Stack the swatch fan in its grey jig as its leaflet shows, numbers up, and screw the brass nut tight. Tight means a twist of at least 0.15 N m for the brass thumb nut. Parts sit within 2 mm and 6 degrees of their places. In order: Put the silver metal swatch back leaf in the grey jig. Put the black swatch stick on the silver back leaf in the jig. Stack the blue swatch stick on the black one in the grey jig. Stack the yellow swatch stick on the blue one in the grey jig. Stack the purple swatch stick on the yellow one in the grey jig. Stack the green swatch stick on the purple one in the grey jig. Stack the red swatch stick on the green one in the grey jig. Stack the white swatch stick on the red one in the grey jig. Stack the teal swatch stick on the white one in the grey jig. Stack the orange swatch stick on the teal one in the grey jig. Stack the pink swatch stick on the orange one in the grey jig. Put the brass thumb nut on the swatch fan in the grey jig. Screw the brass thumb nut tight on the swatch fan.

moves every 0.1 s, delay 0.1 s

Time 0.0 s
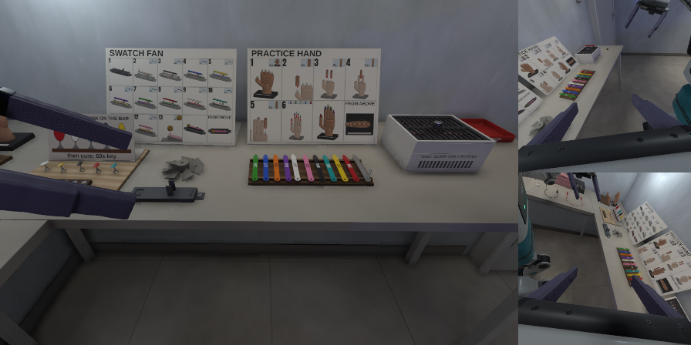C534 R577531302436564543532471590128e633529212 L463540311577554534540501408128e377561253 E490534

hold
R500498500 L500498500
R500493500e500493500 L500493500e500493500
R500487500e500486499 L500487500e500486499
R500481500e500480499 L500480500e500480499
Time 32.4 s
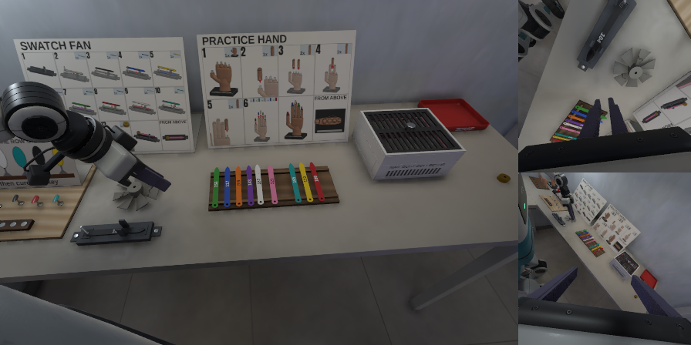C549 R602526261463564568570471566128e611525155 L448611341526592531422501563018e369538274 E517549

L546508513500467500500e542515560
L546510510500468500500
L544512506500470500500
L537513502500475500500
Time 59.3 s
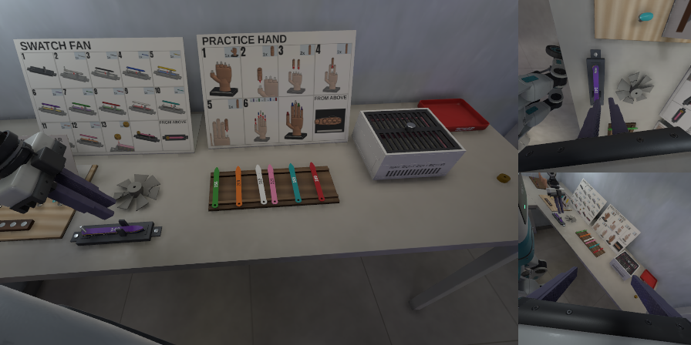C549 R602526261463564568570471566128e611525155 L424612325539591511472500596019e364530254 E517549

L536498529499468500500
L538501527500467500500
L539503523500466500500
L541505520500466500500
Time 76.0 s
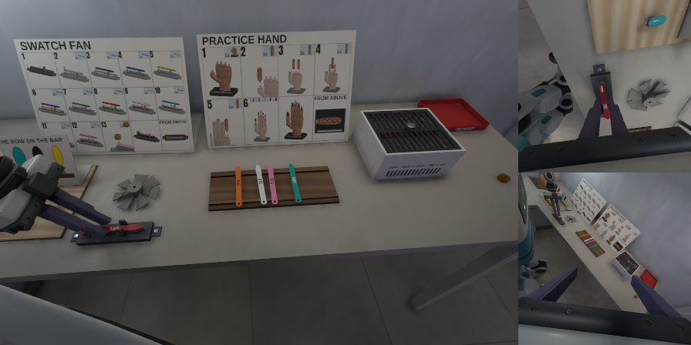C549 R602526261463564568570471566128e611525155 L417622318546589503493500600018e363530252 E517549

L503488502500498500500
L506489504499496500500
L514488509499492500500
L523488515500487500500
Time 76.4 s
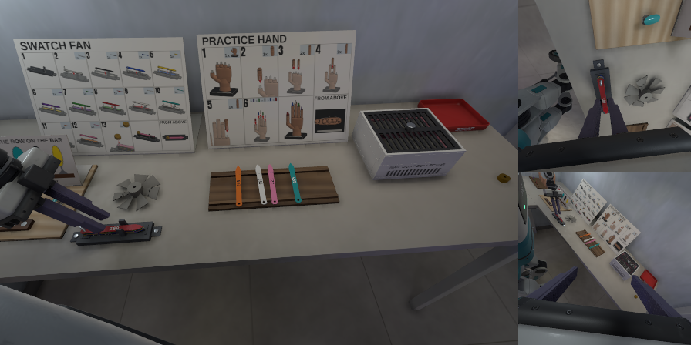C549 R602526261463564568570471566128e611525155 L418617319545589504490500599018e363529250 E517549

L533489521500481501500
L541491524500476501500
L545493525500474500500
L547495524499473500500
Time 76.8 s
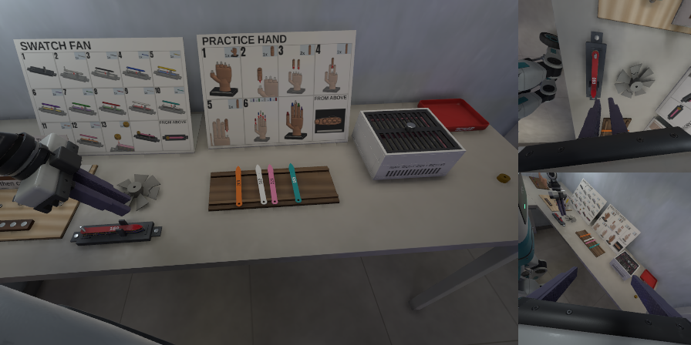C549 R602526261463564568570471566128e611525155 L432612327541590516464500593018e364531256 E517549

L548496523499473500500
L548498522499472500500
L549499521500471500500
L553500520500469500500e541524565
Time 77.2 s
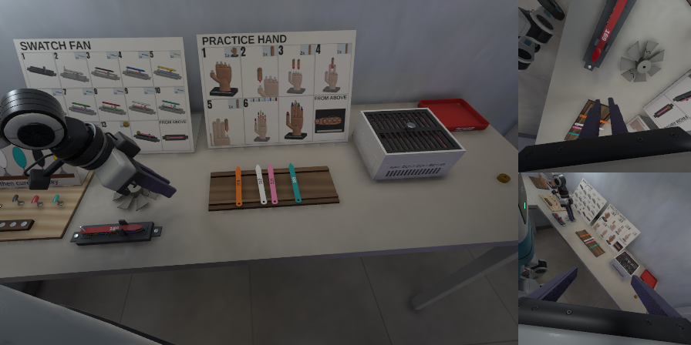C549 R602526261463564568570471566128e611525155 L453611337532590529430501572018e370539276 E517549

L557501519500467500500
L558504517500467500500
L557508513500468500500
L553510510500471500500
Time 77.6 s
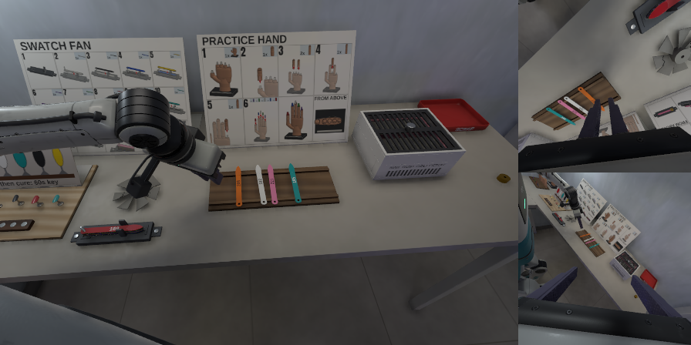C549 R602526261463564568570471566128e611525155 L477612345514591540405501532018e393550304 E517549

L547512506500476500500e569515526
L536514503500481500500e555510515
L526515502500486500500
L515514501500493500500
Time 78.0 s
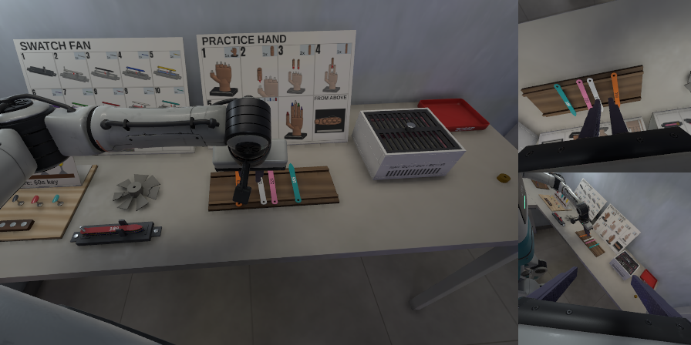C549 R602526261463564568570471566128e611525155 L497617348497591542400500495018e423557317 E517549

L507512500500497499500
L502506500500499499500
hold
L500500500
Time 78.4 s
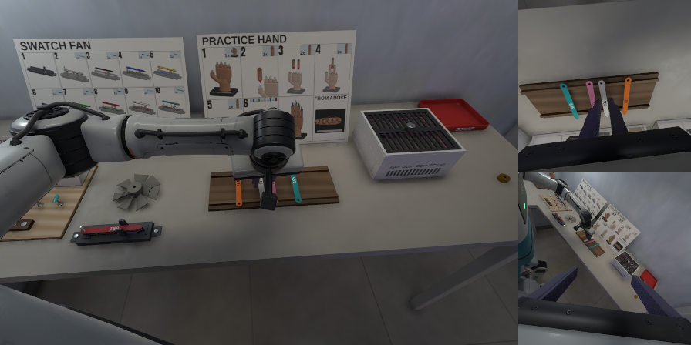C549 R602526261463564568570471566128e611525155 L501621349494591541401500487018e430560317 E517549

hold
hold
L500504500
L500507500
L500508500
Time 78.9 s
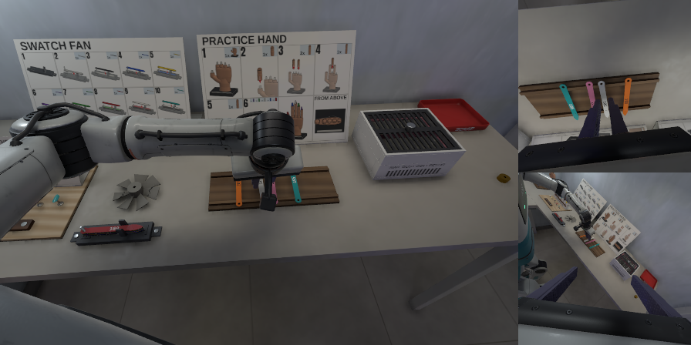C549 R602526261463564568570471566128e611525155 L501623349494591541401500487018e430560317 E517549

L500506500
L500504500
L500502500500500500491
hold
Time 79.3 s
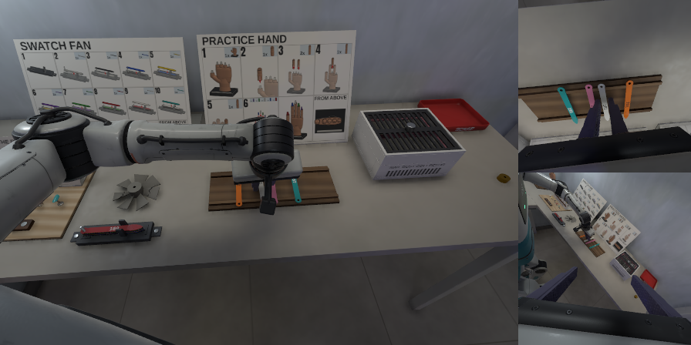C549 R602526261463564568570471566128e611525155 L501625349494591541401500487018e430562317 E517549

hold
hold
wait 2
L501499500
L500496500
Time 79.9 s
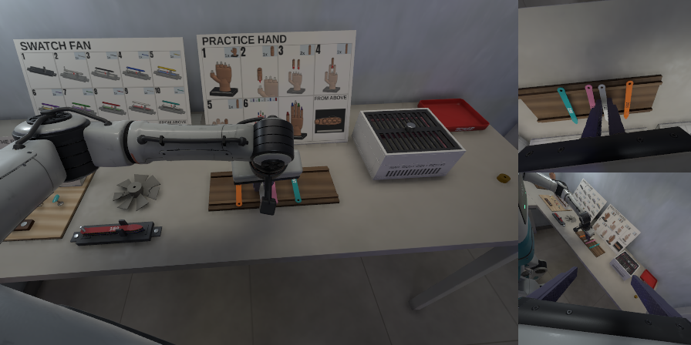C549 R602526261463564568570471566128e611525155 L501625349494591541401500487012e430562317 E517549

L500492500
L498490500500501500500
L494489499500503500500
L485488498500508500500
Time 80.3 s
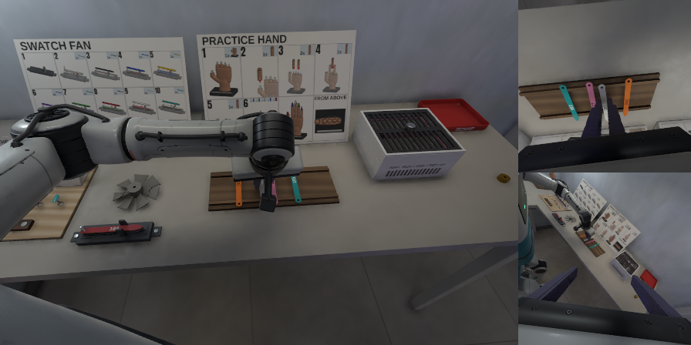C549 R602526261463564568570471566128e611525155 L501622349495591542401500488012e429561317 E517549

L476486497500513500500
L466485496500518500500
L457486494499522500500e438481480
L449488491499527500500e429477467
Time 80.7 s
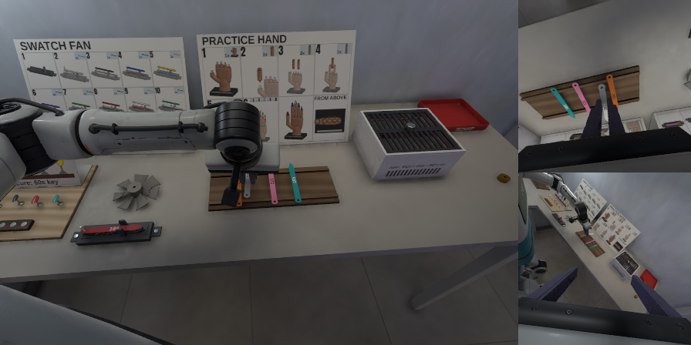C549 R602526261463564568570471566128e611525155 L491616347503591542400500506012e414557314 E517549

L444490487499530500500e424475452
L442491484500532500500
L442493482500532501500
L445496481500530501500
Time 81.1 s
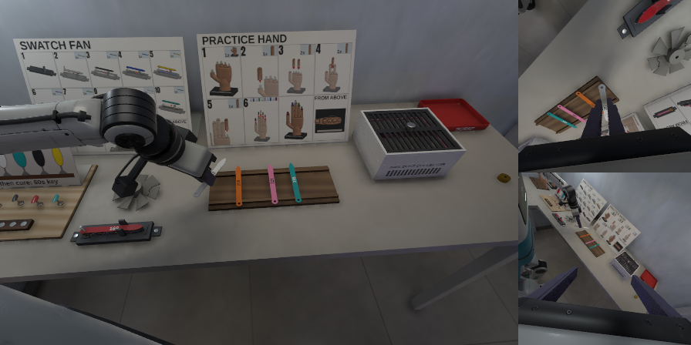C549 R602526261463563568570471566128e611525155 L468611342521591537413500548012e382546295 E517549

L448497480499529500500
L449499478499529500500
L450500477500529501500
L452503475500528501500
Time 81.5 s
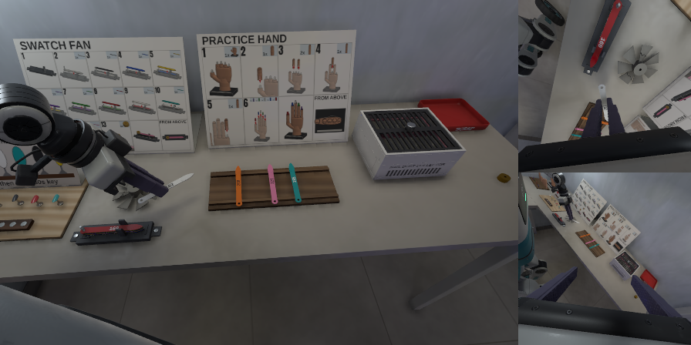C549 R602526261463563568570471566128e611525155 L444609333535591524442501581012e366535267 E517549

L454505474500527500500
L459507475500525500500
L467510479500520501500
L476512485500515501500e499501492
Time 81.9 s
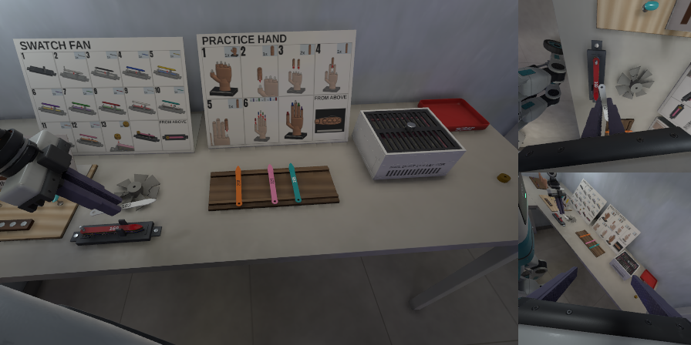C549 R602526261463564568570471566128e611525155 L424611323541591510478500597012e364529252 E517549

L486512491500509501500
L494509496500504500500
L498505498
hold
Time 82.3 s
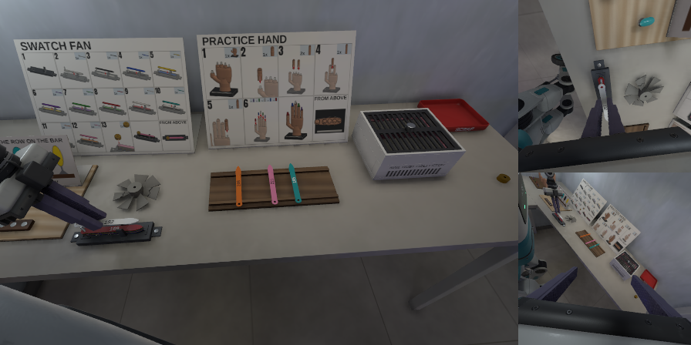C549 R602526261463564568570471566128e611525155 L417616318542591503492500600012e363530250 E517549

L500500500500500501500
hold
hold
L500502500
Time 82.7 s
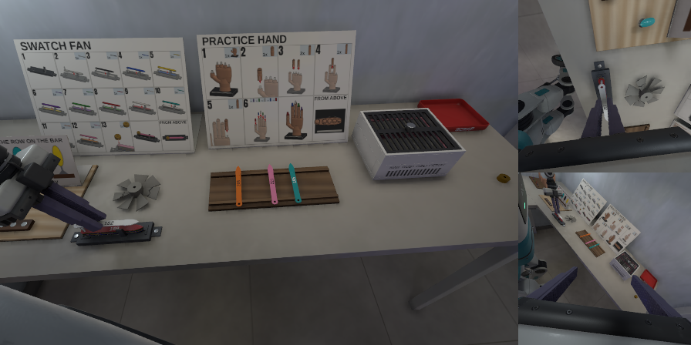C549 R602526261463564568570471566128e611525155 L417617318541591503493500600012e363530250 E517549

L500504501
L500505501
L500505500
L500505499
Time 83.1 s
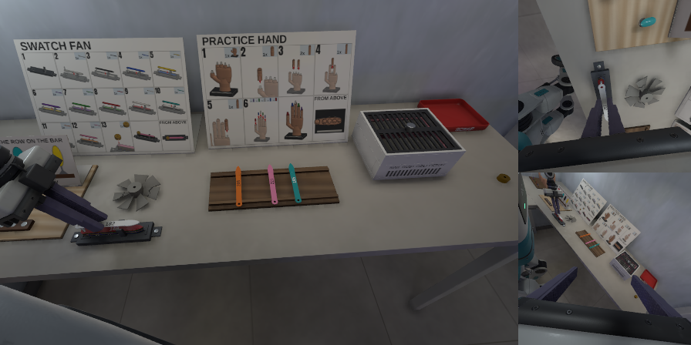C549 R602526261463564568570471566128e611525155 L417618318541591503493500600012e363530251 E517549

L500504500
hold
L500501500
hold
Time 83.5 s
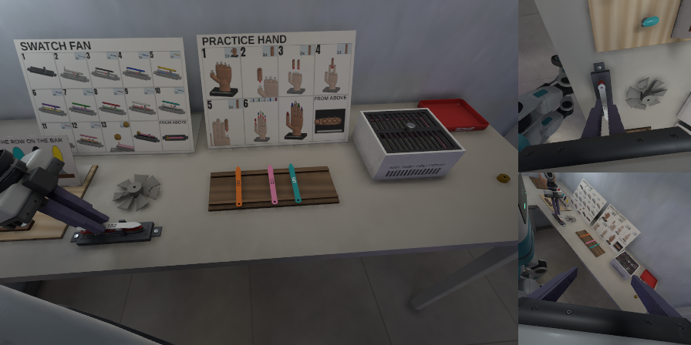C549 R602526261463564568570471566128e611525155 L417620318541591503493500600012e363530251 E517549

hold
L500504500
L499507500500500500514
L499505500500500500507
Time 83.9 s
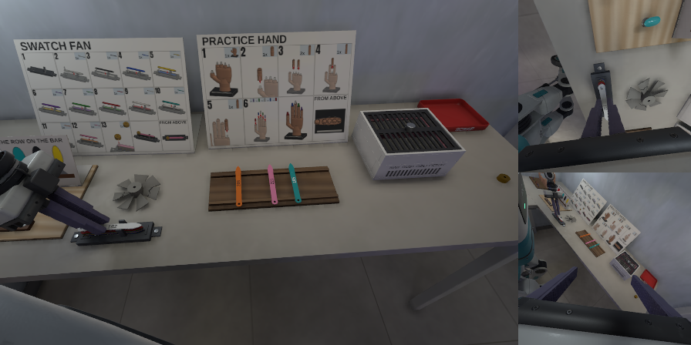C549 R602526261463564568570471566128e611525155 L417621318541591503493500600012e363530252 E517549

L500502500
hold
L500500500
hold
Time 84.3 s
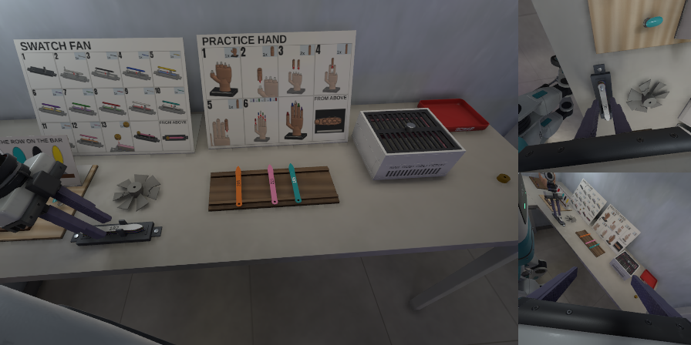C549 R602526261463564568570471566128e611525155 L417622318541591503492500600020e364530252 E517549

L500499500
L500494500
L500489500
L502487501500499500500
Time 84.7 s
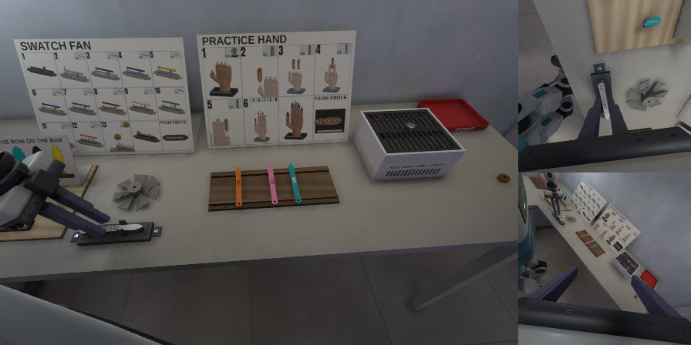C549 R602526261463564568570471566128e611525155 L417620318541591503492500600019e363530252 E517549

L505487503500498499500
L513486508500494499500
L524485513500490500500
L535487519500485500500
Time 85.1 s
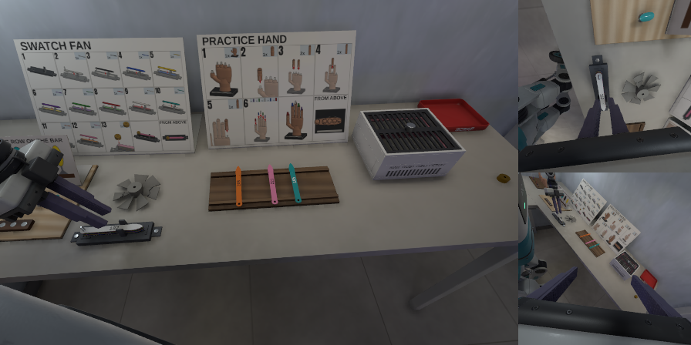C549 R602526261463564568570471566128e611525155 L421614320542591506486500599019e364529251 E517549

L545490523500480500500
L552493526500477500500
L557496527500475499500
L559499526501474499500
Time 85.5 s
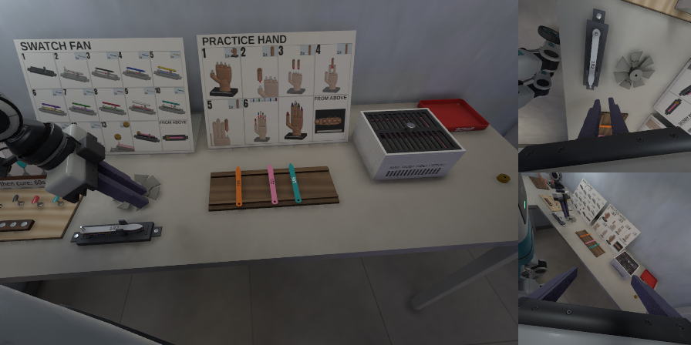C549 R602526261463564568570471566128e611525155 L441610331537591518457500590019e365533262 E517549

L559501524501473499500
L560502522501473499500
L562503521501472499500e550524566
L563505519501472499500
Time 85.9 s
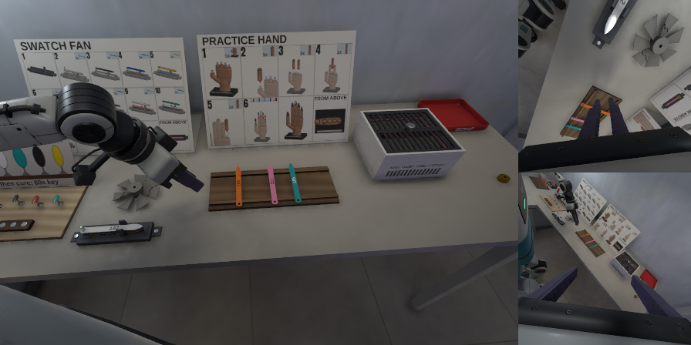C549 R602526261463564568570471566128e611525155 L468611341528591532426500567019e377544288 E517549

L563506516501473499500
L564508513500473499500
L563509511500473500500
L559510507501475500500e581515523
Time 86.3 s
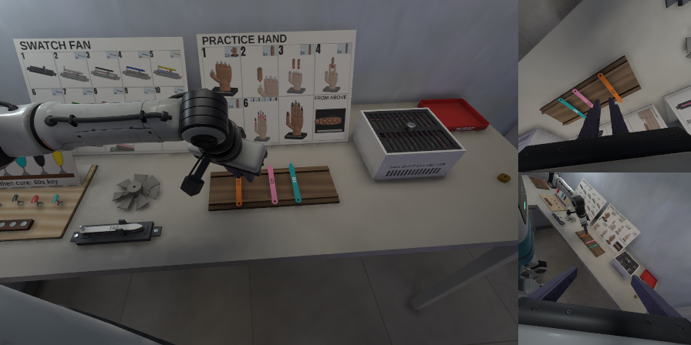C549 R602526261463564568570471566128e611525155 L496613348513590541405500531019e407553312 E517549

L554511505501478499500e574510512
L544511503501482499500e561508504
L535511502500486499500e548507499
L523511501500490499500
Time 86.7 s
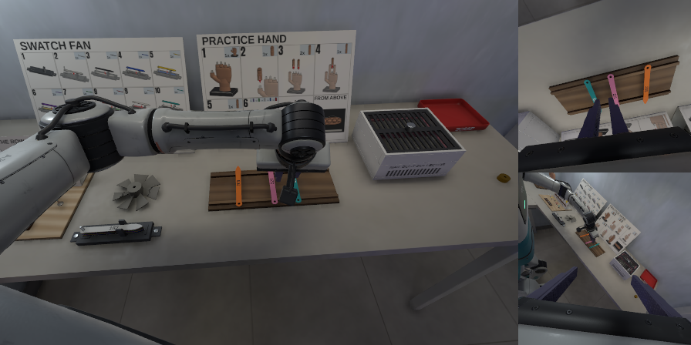C549 R602526261463564568570471566128e611525155 L517618350500590544400499501019e439559319 E517549

L514510500500494499500
L506506500
hold
L500501500
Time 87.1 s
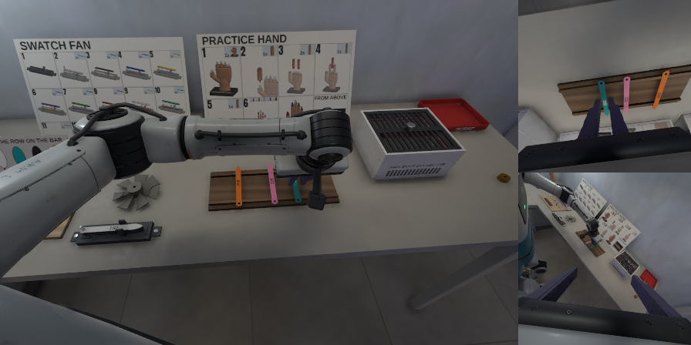C549 R602526261463564568570471566128e611525155 L523621350497590544400500492019e450561317 E517549

hold
hold
hold
L500504500
L500507500
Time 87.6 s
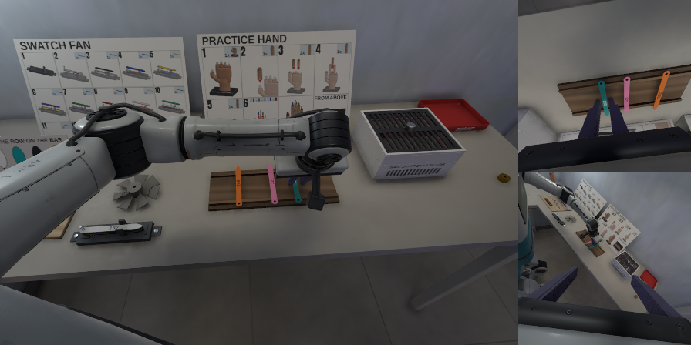C549 R602526261463564568570471566128e611525155 L523621350497590544400500493019e449561317 E517549

L500508500
L500506500
L500503500
L500502500500500500490
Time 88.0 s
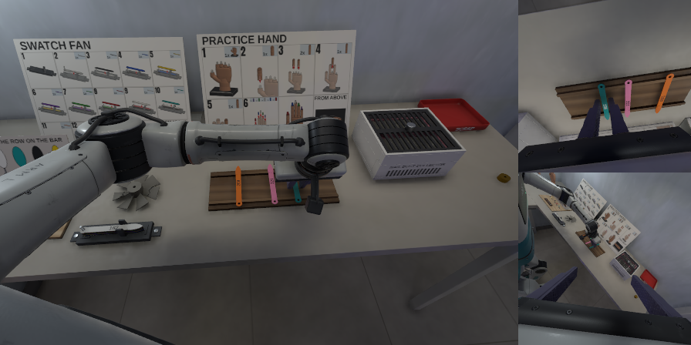C549 R602526261463564568570471566128e611525155 L522624350497590543400500493019e449562317 E517549

hold
hold
hold
L500499501
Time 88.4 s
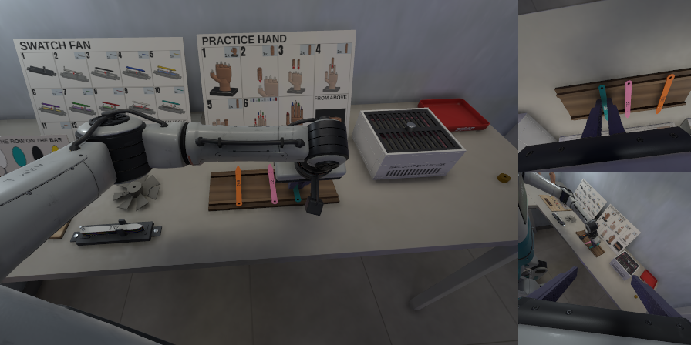C549 R602526261463564568570471566128e611525155 L522625350497590543400500493012e449563317 E517549

L500496501
L500492500
L497490500501501500500
L493489500501503500500
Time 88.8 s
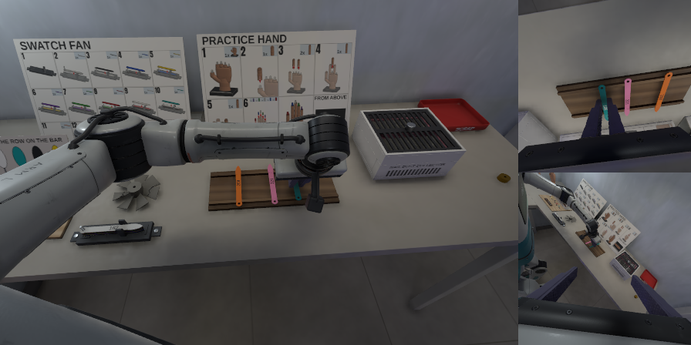C549 R602526261463564568570471566128e611525155 L522622350497590544400500493012e449562317 E517549

L484487499500506500500
L474486498499510500500
L462487497499515501500e448490501
L453488496500519500500e436485496
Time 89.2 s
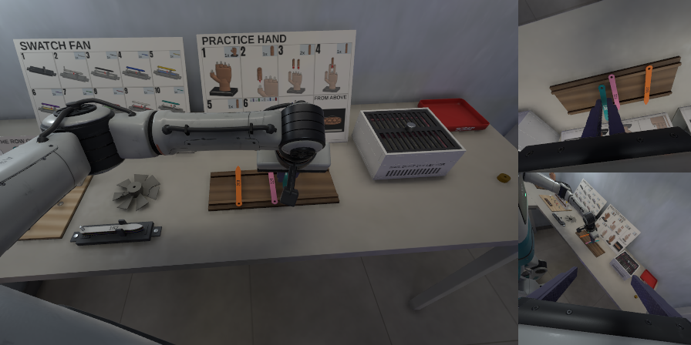C549 R602526261463564568570471566128e611525155 L514617349503590544400500505012e439560318 E517549

L445489493500523500500
L440490490499526500500
L437492488499526501500
L436493486500526501500
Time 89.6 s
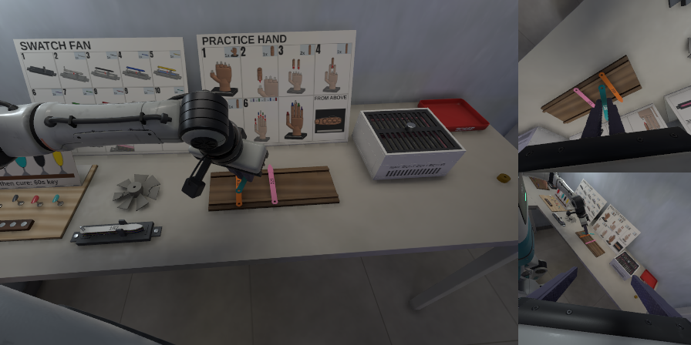C549 R602526261463563568570471566128e611525155 L489612346518590540408500540012e407553312 E517549

L437495483500527500500
L437496481499527500500
L438498480499527501500
L440499479500526500500
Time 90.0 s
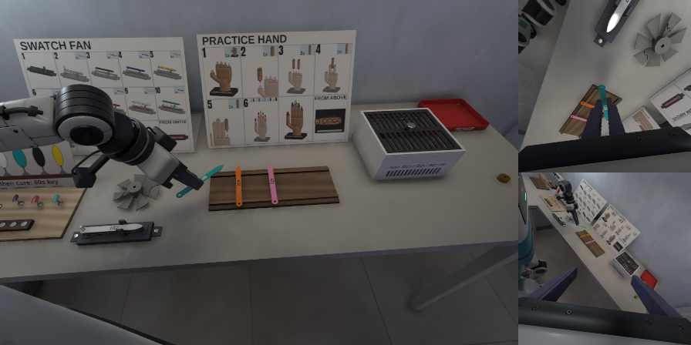C549 R602526261463563568570471566128e611525155 L462610338532590530431500573012e376543287 E517549

L441501477500526500500
L441502475500526501500
L445504474500525501500e491486458
L450506474499523500500
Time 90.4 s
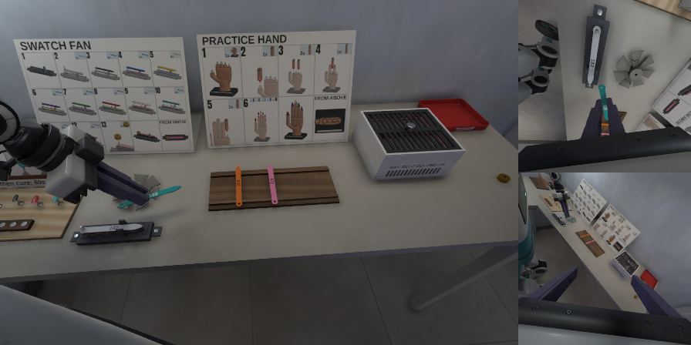C549 R602526261463563568570471566128e611525155 L436610328541590516463500593012e365532261 E517549

L459508478500519500500
L468510481500516501500
L479511487500511501500
L488511493499506501500
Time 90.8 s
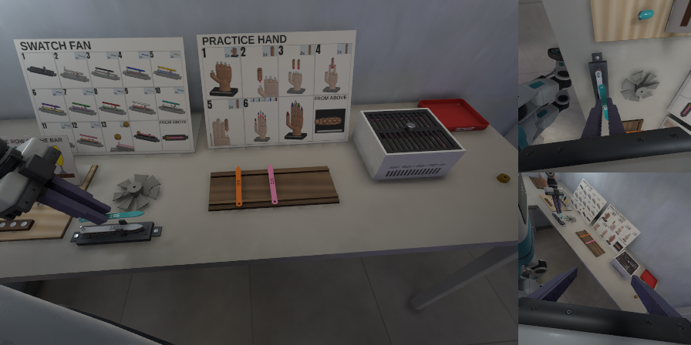C549 R602526261463564568570471566128e611525155 L419614319544590505489500599012e363529250 E517549

L495508497
hold
hold
hold
L499502501
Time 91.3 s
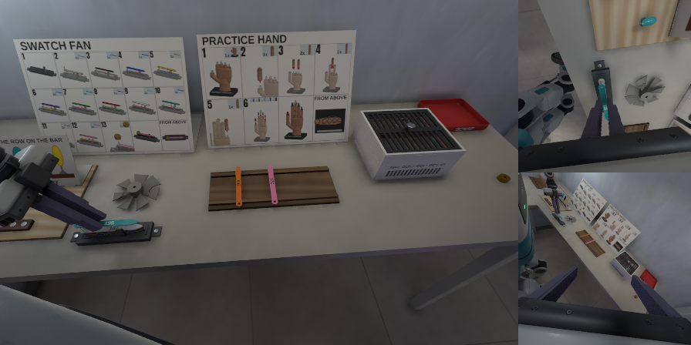C549 R602526261463564568570471566128e611525155 L417616318544590503492500600012e363529250 E517549

L499505501
L500505500
L500504499
L500504499
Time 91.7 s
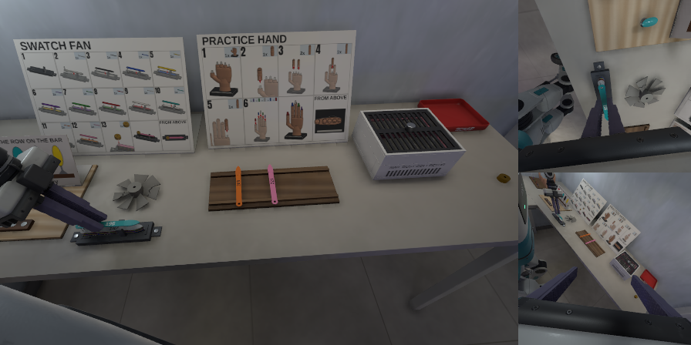C549 R602526261463564568570471566128e611525155 L417618318543590503492500600012e363529251 E517549

L500504500
hold
hold
hold
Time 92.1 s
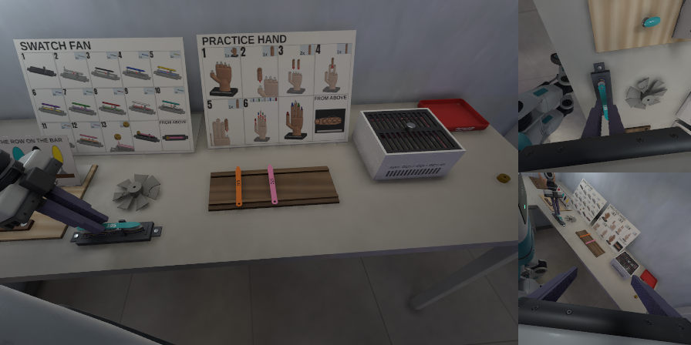C549 R602526261463564568570471566128e611525155 L417619318544590503492500600012e363529251 E517549

L500503500
L500506500500500500507
hold
hold
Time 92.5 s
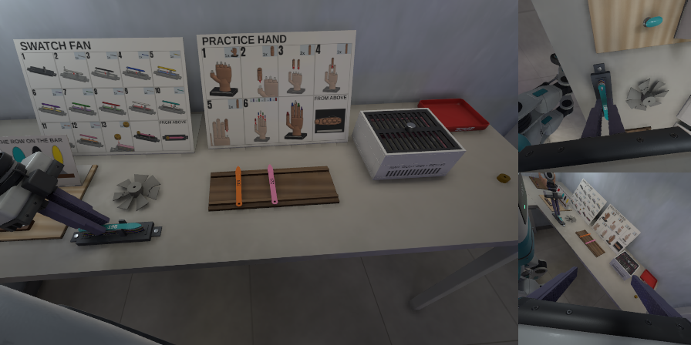C549 R602526261463564568570471566128e611525155 L417621318544590503492500600012e363529252 E517549

hold
L500499500
L500494500
L500489500
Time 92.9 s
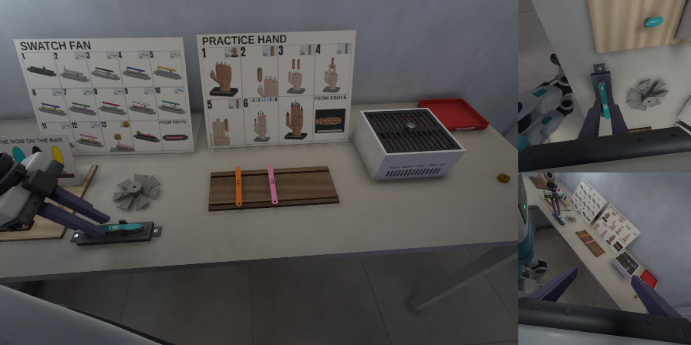C549 R602526261463564568570471566128e611525155 L417620318543590503492500600019e363529252 E517549

L502488502500498500500
L507489505500496500500
L515489511500490500500
L524488516500484500500
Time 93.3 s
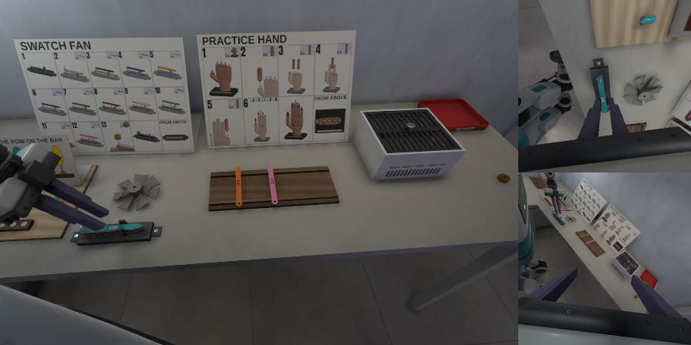C549 R602526261463564568570471566128e611525155 L419615320543590505487500599019e363529250 E517549

L533489522500478500500
L540492525500474500500
L543495525499471500500
L543496524499470500500
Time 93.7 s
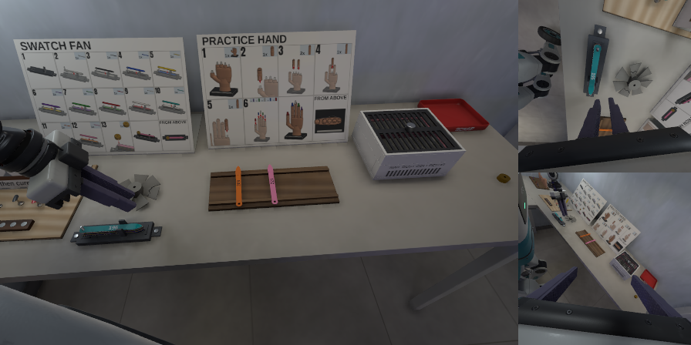C549 R602526261463564568570471566128e611525155 L434611329538590519455500589019e364530257 E517549

L544497523499470500500
L545499521499470500500
L547501520500469500500
L551503520500466501500e544527568
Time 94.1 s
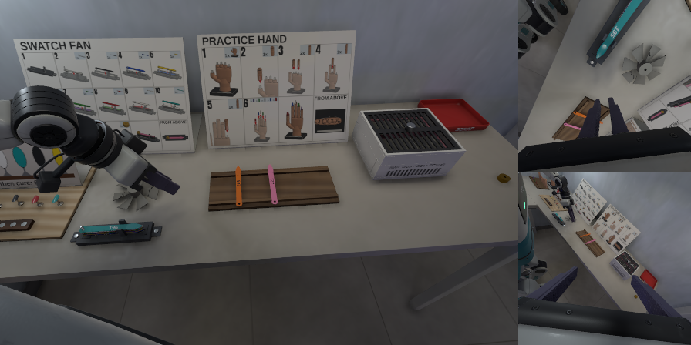C549 R602526261463564568570471566128e611525155 L454611339526591532421501561019e370539276 E517549

L554505518500465500500
L552508516500467500500
L546512511500470500500
L538515506500476500500
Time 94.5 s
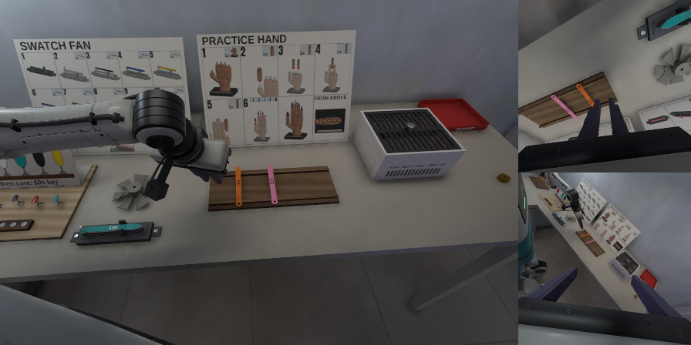C549 R602526261463564568570471566128e611525155 L476614346507591540401500516019e394551304 E517549

L529517503500483500500
L517516502500490500500
L508512501500496500500
L502506500
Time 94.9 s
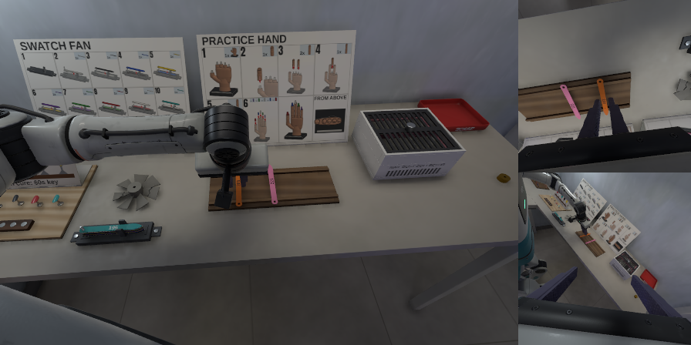C549 R602526261463564568570471566128e611525155 L487620348497592540400499493019e413559314 E517549

hold
hold
hold
hold
L500504500
